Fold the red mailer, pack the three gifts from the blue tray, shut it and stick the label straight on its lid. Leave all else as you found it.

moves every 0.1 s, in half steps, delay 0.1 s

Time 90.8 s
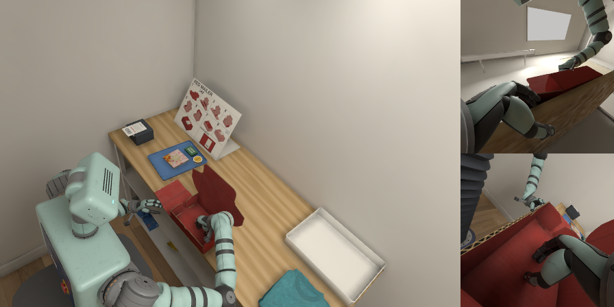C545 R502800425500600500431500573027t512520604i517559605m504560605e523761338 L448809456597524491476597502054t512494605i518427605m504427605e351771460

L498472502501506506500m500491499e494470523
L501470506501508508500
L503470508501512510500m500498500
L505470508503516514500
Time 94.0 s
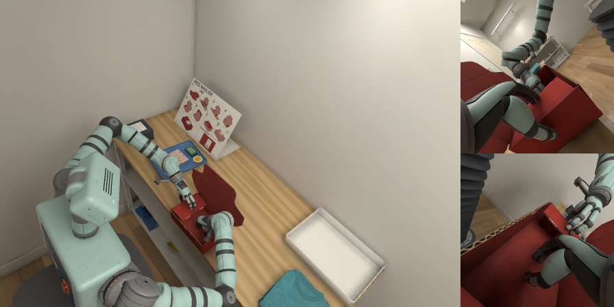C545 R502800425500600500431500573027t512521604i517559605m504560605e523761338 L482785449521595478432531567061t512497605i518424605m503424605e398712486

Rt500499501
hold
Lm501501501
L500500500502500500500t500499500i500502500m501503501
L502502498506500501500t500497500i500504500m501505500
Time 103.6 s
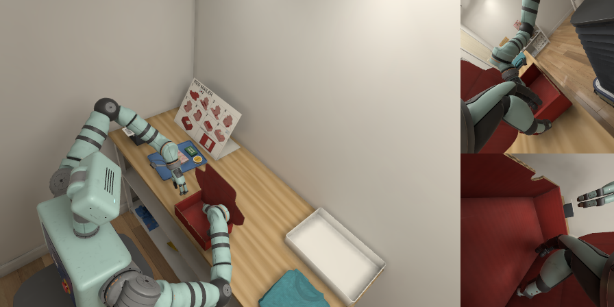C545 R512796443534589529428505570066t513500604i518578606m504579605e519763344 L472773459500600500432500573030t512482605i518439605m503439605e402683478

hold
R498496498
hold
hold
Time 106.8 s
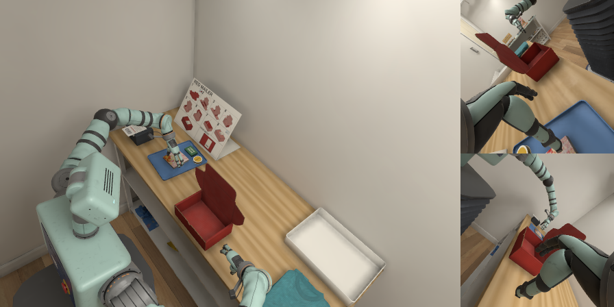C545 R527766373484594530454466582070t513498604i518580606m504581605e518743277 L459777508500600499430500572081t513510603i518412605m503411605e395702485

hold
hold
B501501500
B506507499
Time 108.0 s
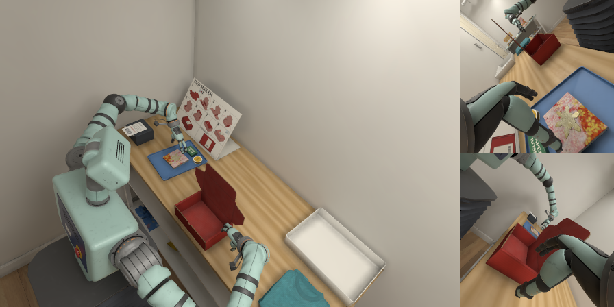C545 R527766396484594529455467583070t513498604i518580606m504581605e515742298 L461778533500600499432501573081t513510603i518412605m503411605e396701509

hold
hold
hold
hold
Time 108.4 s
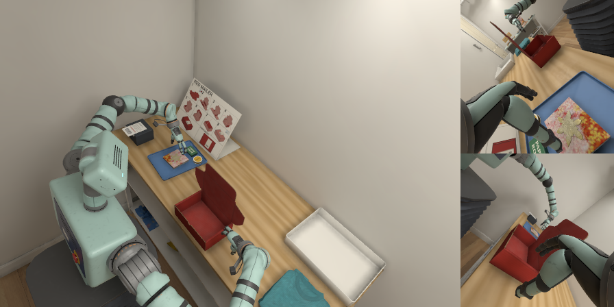C545 R528766394484594530455466583070t513498604i518580606m504581605e516742298 L461777530500600500432500573081t513510603i518412605m503411605e397701509

hold
hold
hold
hold
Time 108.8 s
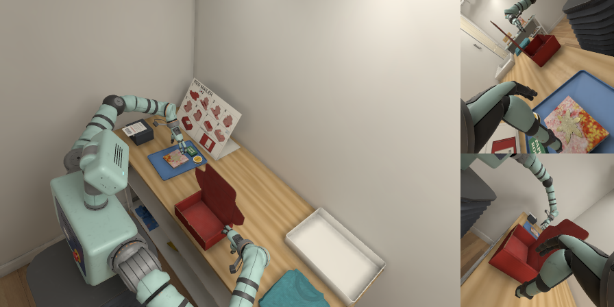C545 R528766394484594530455466583070t513498604i518580606m504581605e516742298 L461777531500600500432500573081t513510603i518412605m503411605e396701509

Lt500502500i500497499m500499500
Lt500507497i500491496m500494498
Lt499514492i500485491m500488493
Lt500517489i500482488m500483489
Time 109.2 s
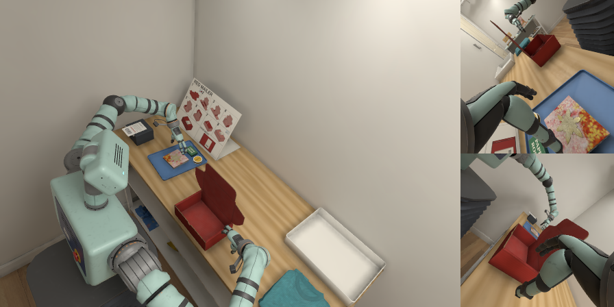C545 R528766394484594530455466583070t513498604i518580606m504581605e516742298 L461777531500600500432500573081t512514602i518407603m503408604e397701509

Lt499514489i500488491m501484488
Li500490491
Lt499504496i500495495
Lt501502498i500496494m500498498
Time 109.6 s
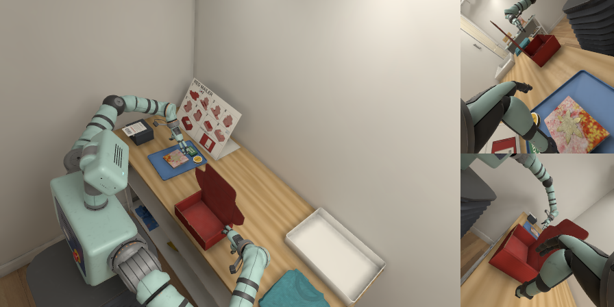C545 R528766394484594530455466583070t513498604i518580606m504581605e516742298 L461777531500600500432500573081t511530590i518393594m504390592e397701509

Lt501500500i500502500m500501501
L496510498t501496504i500506504m500505504
L492530501i500505504
L488552503500498500500t500496504m500505504
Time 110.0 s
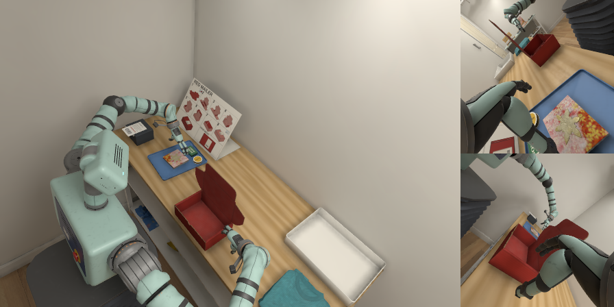C545 R528766394484594530455466583070t513498604i518580606m504581605e516742298 L461779531500600500432500573081t512529592i518395594m504392593e397702509

L484568504500496500500t500497502i500501501
L486568501
L492556499t500500499i500503501m500501500
L496542498502500498500t500502498i500501500
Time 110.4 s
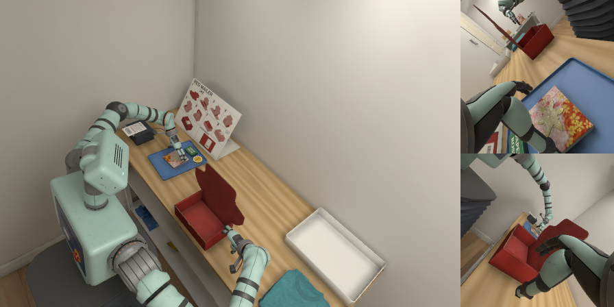C545 R528766394484594530455466583070t513498604i518580606m504581605e516742298 L459793532499600499430500572081t512525594i518397595m504396596e398710510

L498528498t500499500i500501501m500501500
L498516498t500494503i500504502m500503501
L498508500t500489507i500508504m500505502
Lt501488507i500509504m500505502
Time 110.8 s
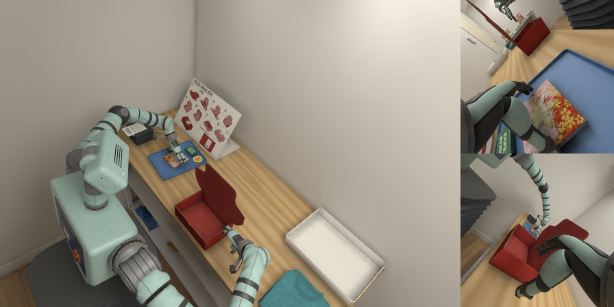C545 R528766394484594530455466583070t513498604i518580606m504581605e516742298 L458800532500600500430500572081t512523595i517400597m504398597e399715510

Lt500493504i500505502m500503501
Lt500506496i500493496m500496498
Lt500509495i500491496m500495499
Lt500509494i500491495
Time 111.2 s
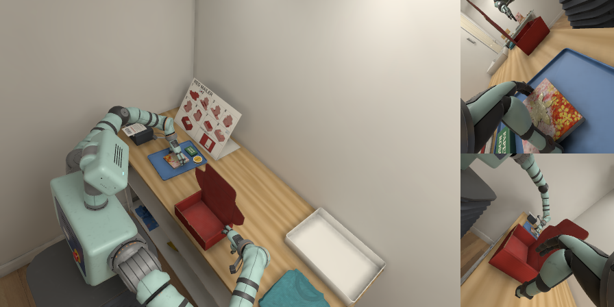C545 R528766394484594530455466583070t513498604i518580606m504581605e516742298 L459800532500600500430500572081t513520597i518401597m504400597e399716510

Lt500503498i500498499m500498500
hold
Lt500498501
Lt500499501i500501501
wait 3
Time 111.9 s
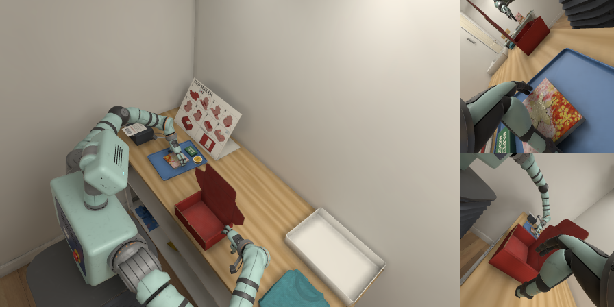C545 R528766394484594530455466583070t513498604i518580606m504581605e516742298 L459800532500600500430500572081t513525595i518397595m504396597e399716510

Lt500497502i500505503m500504503
Lt500496503i500506504m500506504
Lt500496503i500506504
Lt500497502i500505503m500506503
Lt500498501i500506503m500505503
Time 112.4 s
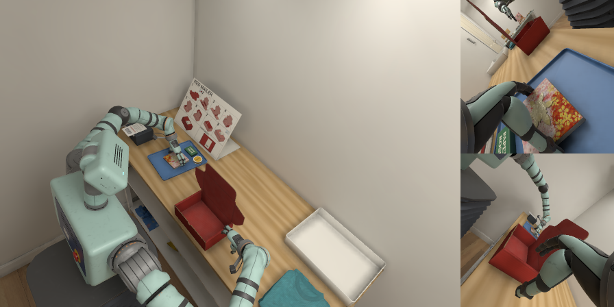C545 R528766394484594530455466583070t513498604i518580606m504581605e516742298 L459800532500600500430500572081t513521598i517402599m504402601e399716510

Lt500498501i500506503m500505503
Lt500499500i501500500m500505503
Lt500501499i500499499m500505502
Lt500498501i500502501m500501500
Lt500494503i500505502m500502500
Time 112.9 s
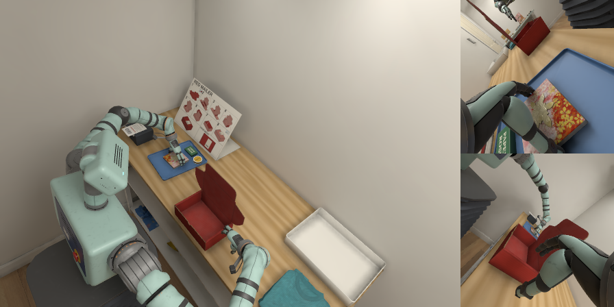C545 R528766394484594530455466583070t513498604i518580606m504581605e516742298 L459800532500600500430500572081t513521598i518405600m504407604e399716510

Lt500489504i500508503m500503500
Lt500488504i500508503m500505501
Li500508503m500506501
Li500509503
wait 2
L498490498
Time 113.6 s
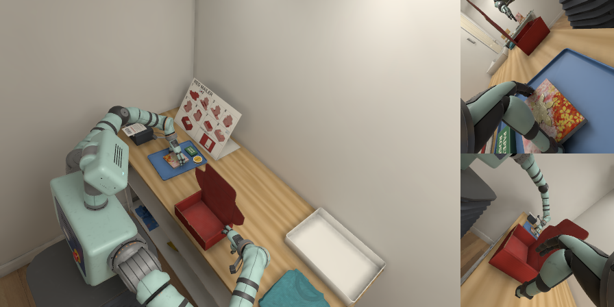C545 R528766394484594530455466583070t513498604i518580606m504581605e516742298 L458800532500600500430500572081t513517600i518406601m504407603e399716510

L498480496
L499466488
L499458472
L500460444
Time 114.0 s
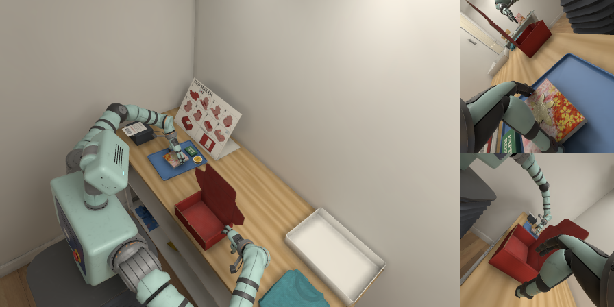C545 R528766394484594530455466583070t513498604i518580606m504581605e516742298 L459795530500600500430500572081t514517600i518406601m504406603e397713510

L501466415t498492502m500507501
L504472399500502500500e481452494
L503476391e491454493
L502476387498502500500
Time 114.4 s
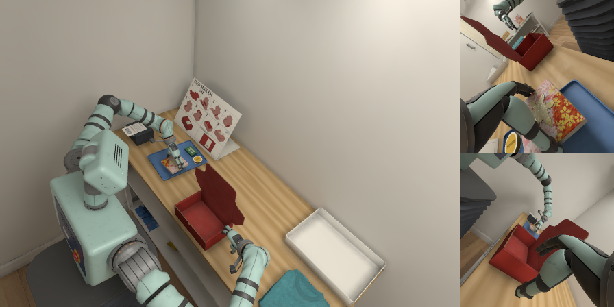C545 R528766394484594530455466583070t513498604i518580606m504581605e515742298 L460789512500600501431499572081t513516600i518406601m504406603e392702510

L505476389
L509474391498502500500
L513472394
L526466399498502500500
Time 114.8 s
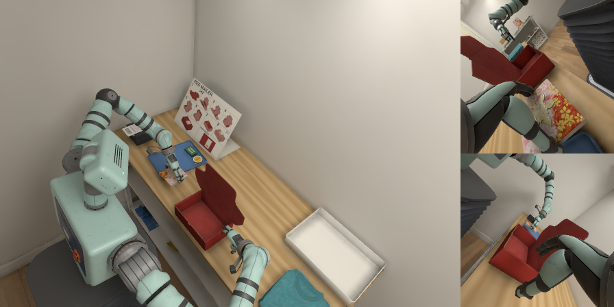C545 R528766394484594530455466583070t513498604i518580606m504581605e516742298 L461784487500600501431500573081t513516600i518406601m504406603e392693507

L541462407
L553468412500502500500
L564478415
L570488416498502500500
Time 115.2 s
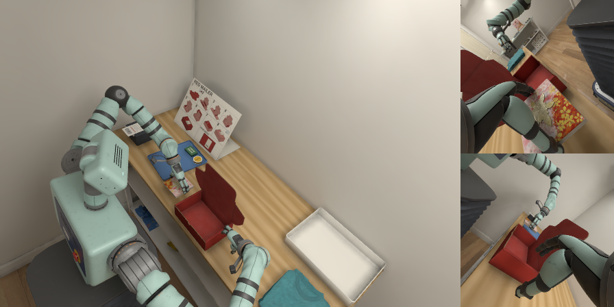C545 R528766394484594530455466583070t513498604i518580606m504581605e516742298 L472777467500600501432499574081t513516600i518406601m504406603e405684502

L574494418
L576496420500502498500t498493502i499510504m500508502
L576498420
L574500420500502498500
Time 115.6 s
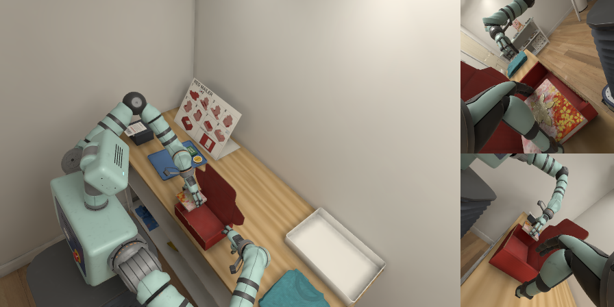C545 R528766394484594530455466583070t513498604i518580606m504581605e516742298 L489777450499600501433499575081t513516600i518405601m504406604e424682491

L573506424
L564526435498502498500
L553546448
L535562468
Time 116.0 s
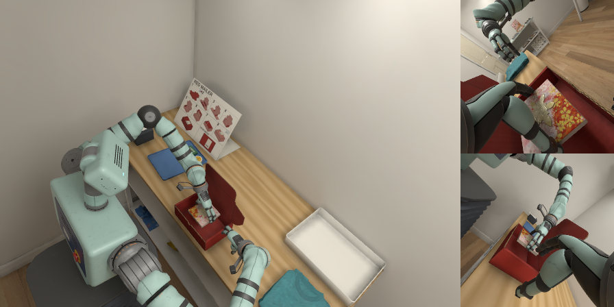C545 R528766394484594530455466583070t513498604i518580606m504581605e516742298 L504781434499600500435499576081t512517600i518405601m504407604e441686478

L518570484
L508564495
L500550500
L496532502
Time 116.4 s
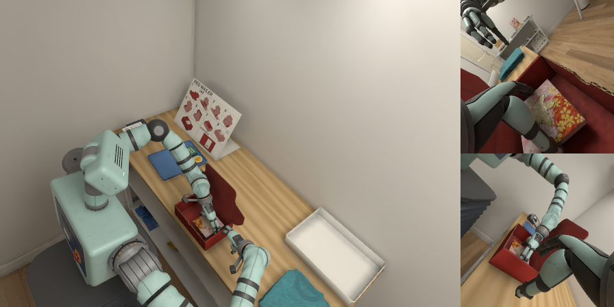C545 R528766394484594530455466583070t513498604i518580606m504581605e516742298 L508796430499600500435500576081t512517600i518405602m504407604e448699474

L496518502
L498508500
L498502500
Lt499494501m501508501
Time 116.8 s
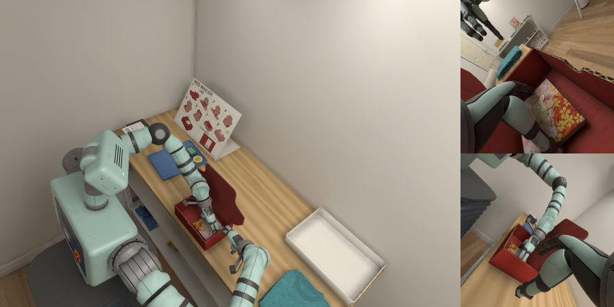C545 R528766394484594530455466583070t513498604i518580606m504581605e516742298 L508800430500600500434500576081t512517600i518405601m504407604e449704474

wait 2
Lt499495502i500508503m500506501
Lt500499501i500503501m500502501
Lt500501500i500499500m500499500
Lt499501499i500498499m500498499
Lt500501499i500498499m500498498
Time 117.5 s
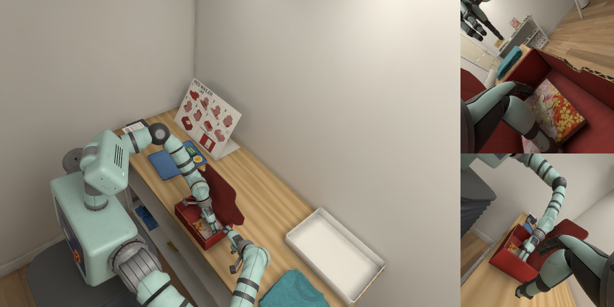C545 R528766394484594530455466583070t513498604i518580606m504581605e516742298 L508800431500600500434500576081t513518599i518403601m504405604e449705475

Lt501502499i500499499m500498498
Lt501505496i500493494m500493495
Lt503505496i500492493
Lt499504497i500496495
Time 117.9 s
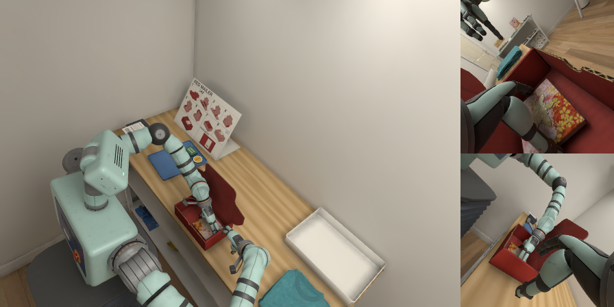C545 R528766394484594530455466583070t513498604i518580606m504581605e516742298 L508800431500600500434500576081t513522597i518400599m504401600e449705474

Lt499499500i500500499
Lt498498501
Li500502502
Lm499500500
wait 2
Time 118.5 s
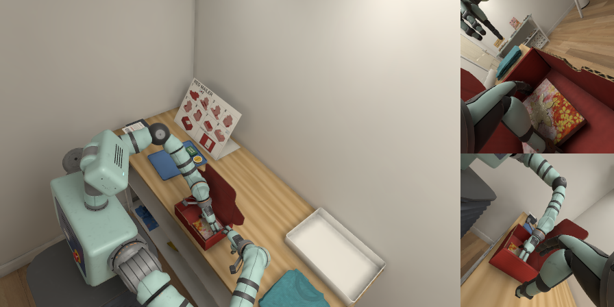C545 R528766394484594530455466583070t513498604i518580606m504581605e516742298 L508800431500600500434500576081t513523596i518399597m503398598e449704474

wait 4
L496498502
hold
hold
hold
L498482500
